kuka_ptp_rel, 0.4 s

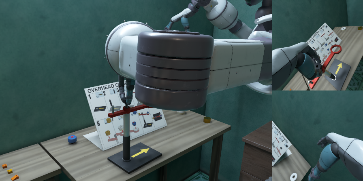R joints 81 72 -26 124 -106 96 -139, 592 -383 467, 0 0 -100, 100 0 0, 119, tips 21 -14 152, 34 130 154, 9 130 155. L joints 136 79 -113 133 87 -51 10, 542 245 293, -1 0 -100, -70 71 1, 24, tips 22 -33 153, 34 -75 155, 8 -79 154. Torso joints 477. Camera 33 1043 627, 48 -82 -31, -86 -51 1

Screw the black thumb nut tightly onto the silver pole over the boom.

R: PTP_REL {A1 -0.04, A2 0.03, A3 0.01, A4 -0.02, A5 0.01, A6 -0.05, A7 -0.03}
L: PTP_REL {A1 -1.26, A2 -0.05, A3 -0.38, A4 0.07, A5 -1.49, A6 1.02, A7 0.36}
L: GRIP(9.2)
